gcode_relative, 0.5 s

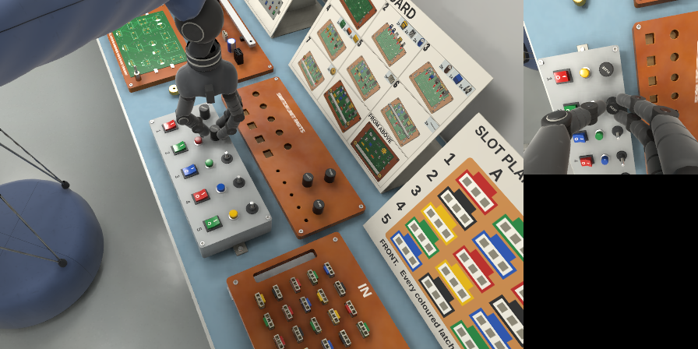R 618 -500 77, -1 0 -100, 94 -34 -1, 13, tips 0 -19 177, 15 18 178, -15 16 178. Base. Camera 393 -1055 779, 30 48 -83, 85 -52 1

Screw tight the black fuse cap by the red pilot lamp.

G91 G1 X0.1 Y-0.2 Z0.5 A0.0 B0.0 C5.3 S25.5
M100 (thumb) 0.0 -4.8 0.1
M100 (index) 0.0 3.4 0.0
M100 (middle) 0.0 6.5 0.1
